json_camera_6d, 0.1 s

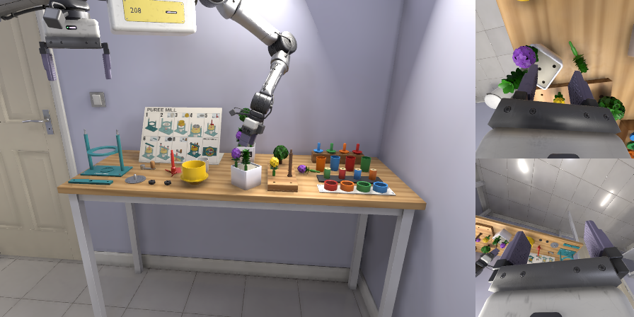R -330 -178 606, 1 95 32, -91 14 -38, 94. L 38 -70 1220, -33 89 32, 43 -16 89, 54. Base. Camera 503, -1 -95 -32
{"right": {"position": [-0.330, -0.178, 0.606], "rotation": [0.404, 0.295, -0.866, -0.915, 0.136, -0.380], "gripper": 0.094}, "left": {"position": [0.038, -0.070, 1.220], "rotation": [-0.840, -0.433, 0.327, 0.428, -0.160, 0.889], "gripper": 0.054}, "base": [0.000, 0.000, 0.000]}

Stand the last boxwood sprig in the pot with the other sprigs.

{"right": {"position": [-0.330, -0.178, 0.606], "rotation": [0.404, 0.295, -0.866, -0.915, 0.135, -0.381], "gripper": 0.094}, "left": {"position": [0.041, -0.057, 1.257], "rotation": [-0.895, -0.446, 0.027, 0.138, -0.219, 0.966], "gripper": 0.054}, "base": [0.000, 0.000, 0.000]}
